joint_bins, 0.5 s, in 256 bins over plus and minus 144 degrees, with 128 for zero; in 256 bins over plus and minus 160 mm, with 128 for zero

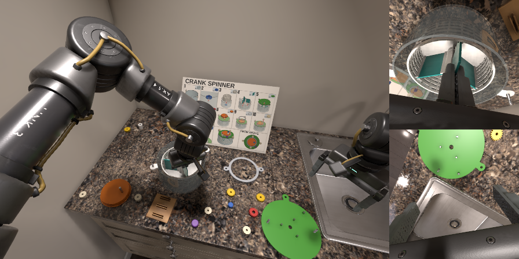R joints 120 47 -126 126 -68 9 -147, 430 -331 214, 0 0 -100, 76 65 0, 110. L joints 105 -1 -128 104 -63 -9 -139, 522 99 117, 30 17 -94, -48 87 1, 2. Torso joints 883. Base. Camera 131 10 674, 72 9 -69, 13 -99 0

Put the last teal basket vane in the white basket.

128 128 128 128 128 128 128 255 122 128 129 125 127 124 126 0 128 128 128 128
